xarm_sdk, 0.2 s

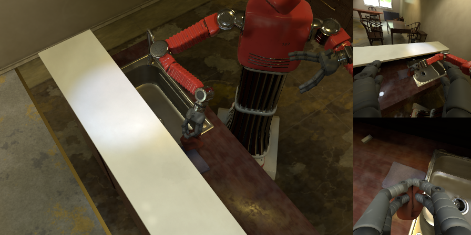R 518 -340 984, 52 -23 -82, -41 -91 -1, 0, tips 19 -4 146, 18 5 147, -18 11 145, -18 -10 144. L 439 74 1468, 25 -88 -39, -93 -33 14, 126, tips 18 74 147, 18 -74 147, -18 -74 147, -18 74 147. Camera 1424 -171 2606, -52 -13 -85, -20 98 -3
right.set_servo_cartesian([518.2, -339.5, 983.9, -179.4, -34.5, -24.5])
right.set_gripper_position(0)
right.move_thumb(18.6, -4.0, 146.4)
right.move_index(18.4, 5.0, 147.2)
right.move_middle(-18.4, 11.2, 144.9)
right.move_ring(-18.4, -10.1, 144.1)
left.set_servo_cartesian([439.1, 74.1, 1467.6, 160.6, -65.4, -53.0])
left.set_gripper_position(850)
left.move_thumb(18.4, 74.0, 146.6)
left.move_index(18.4, -74.1, 146.5)
left.move_middle(-18.4, -74.1, 146.5)
left.move_ring(-18.4, 74.1, 146.5)

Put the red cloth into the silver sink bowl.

right.set_servo_cartesian([500.3, -372.4, 982.5, -179.4, -34.5, -34.0])
right.move_thumb(18.5, 25.7, 126.3)
right.move_index(18.4, -36.6, 114.5)
right.move_middle(-18.4, -24.2, 121.1)
right.move_ring(-18.4, 25.0, 120.9)
left.set_servo_cartesian([438.9, 74.2, 1467.5, 160.8, -65.4, -53.0])
